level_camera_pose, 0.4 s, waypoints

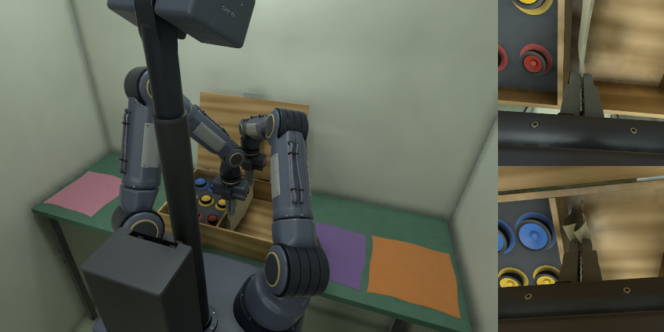R 2 715 1012, -3 100 1, 94 3 -34, 2. L -60 714 841, -3 100 1, 94 3 -34, 2. Base. Camera 846, 0 54 84, 100 0 0
R501679503497600501594503466002 L485679460497600501594503466002 B500500500

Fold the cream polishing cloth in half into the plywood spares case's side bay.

R505685501491600503594509467000 L490684459492600503594509467001
